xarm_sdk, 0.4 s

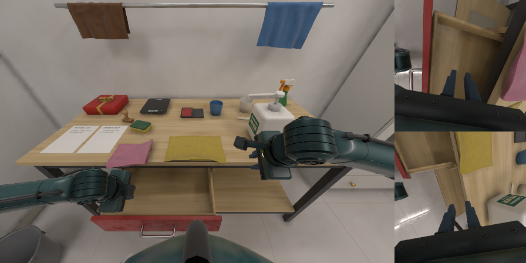R 379 -178 863, 50 1 -87, 87 0 50, 23. L 356 240 720, 40 1 -92, 92 -2 40, 19. Base. Head 0 38. Camera 116 -1 1187, 79 0 -62, 0 -100 0
right.set_servo_cartesian([378.8, -177.8, 863.2, 149.9, -0.6, 90.2])
right.set_gripper_position(175)
left.set_servo_cartesian([355.7, 239.7, 720.5, 156.6, -1.1, 89.2])
left.set_gripper_position(145)
base.move(0.0, 0.0, 0.0)
head.move(-0.1, 38.0)

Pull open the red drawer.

right.set_servo_cartesian([378.6, -177.0, 863.6, 149.9, -0.5, 90.2])
left.set_servo_cartesian([355.6, 240.5, 720.3, 156.6, -1.0, 89.2])
base.move(-5.0, 47.8, 0.0)
